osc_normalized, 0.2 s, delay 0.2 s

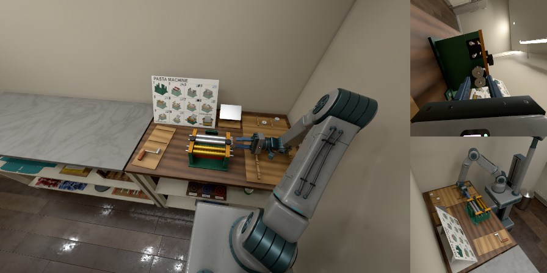R 461 56 101, -4 100 -5, 12 6 99, 38. Base. Camera 1 160 657, 65 9 -75, 14 -99 0

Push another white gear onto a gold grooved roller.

[0.132, -0.094, 0.004, -0.177, -0.094, 0.096, 0.31, 0.000, 0.000, 0.000]
